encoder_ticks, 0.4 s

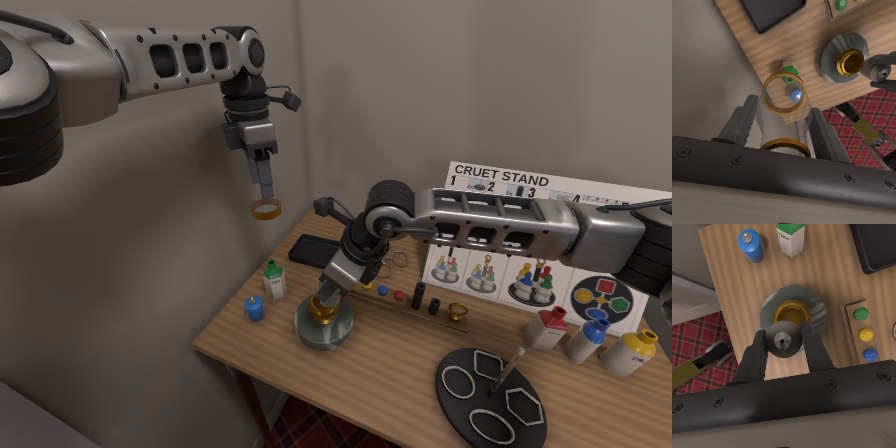R joints 79 34 -86 106 -106 66 15, 458 -25 142, 22 37 -90, 86 -51 0, 37. L joints 111 1 -125 35 130 -90 142, 594 90 283, 0 0 -100, -91 -41 0, 57. Torso joints 428. Base. Camera 128 -8 518, 81 -7 -58, -9 -100 0
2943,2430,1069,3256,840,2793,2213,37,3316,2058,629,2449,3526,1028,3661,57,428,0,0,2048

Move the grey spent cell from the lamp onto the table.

2867,2541,1029,3455,656,2802,2463,34,3317,2058,629,2451,3526,1028,3662,47,429,0,0,2048
